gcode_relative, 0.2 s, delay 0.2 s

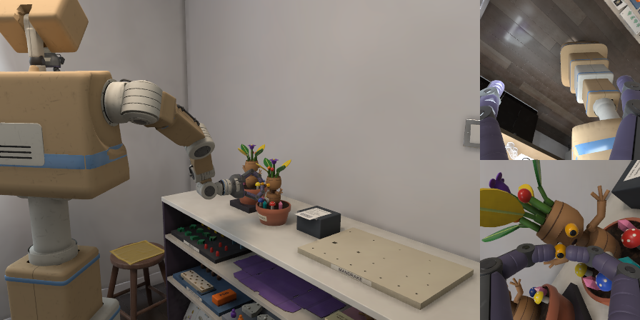R 566 -525 157, 56 -83 -3, -43 -26 -86, 8, tips 0 -12 129, 0 12 130. L 403 244 505, 0 0 -100, 0 -100 0, 126, tips 0 75 146, 0 -74 147. Base. Camera -937 -713 565, 96 18 -20, 18 -98 -1

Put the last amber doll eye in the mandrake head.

T1 G91 G1 X0.7 Y-1.1 Z0.7 A0.0 B0.0 C0.0 S0.0
